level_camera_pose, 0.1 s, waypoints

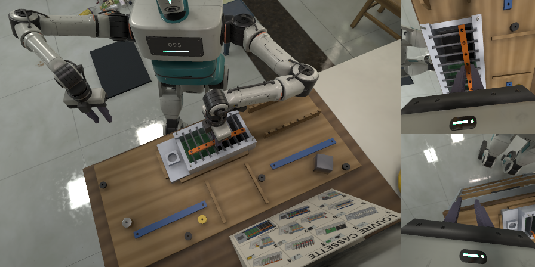R -437 855 499, 0 100 0, 100 0 3, 40. L -2 899 415, 0 100 0, 40 0 -92, 15. Base. Camera 1006, -6 89 44, 100 7 0
R391714375500600500600500503040 L500725354500600500540500408015 B500500500

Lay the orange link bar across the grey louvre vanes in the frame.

R391714375500600500600500504040 L500725354500600500540500408010
